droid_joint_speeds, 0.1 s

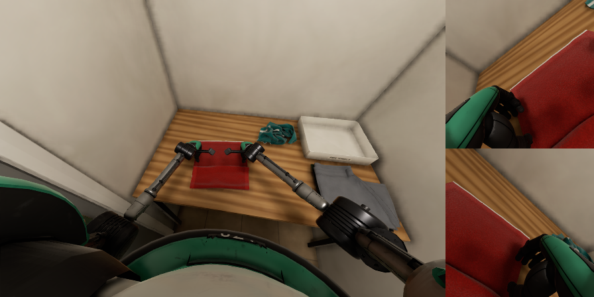R joints 34 11 -57 62 5 -46 49, 561 -27 52, 3 2 -100, 99 12 3, 38, tips 15 20 124, 21 74 125, 4 74 125, -13 74 121, -28 77 109. L joints 10 14 -18 79 -2 -49 29, 534 210 50, 3 1 -100, -99 -12 -3, 39, tips 15 -20 125, 21 -74 126, 4 -74 125, -13 -75 121, -28 -76 109. Torso joints 456. Base. Head 9 52. Camera 104 11 709, 60 9 -79, 15 -99 0

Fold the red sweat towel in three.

[0.01, -0.13, -0.01, -0.31, -0.07, 0.20, 0.03, 0.60, 0.000, 0.000, 0.000, 0.000, 0.000, 0.000, 0.000, 0.000, 0.000, 0.000, 0.000, 0.000, 0.000, 0.000, 0.000, 0.05, -0.05, -0.01, -0.24, -0.03, 0.16, 0.02, 0.60, 0.000, 0.000, 0.000, 0.000, 0.000, 0.000, 0.000, 0.000, 0.000, 0.000, 0.000, 0.000, 0.000, 0.000, 0.000, 0.000, 0.000, 0.000, 0.00, 0.00, 0.00]
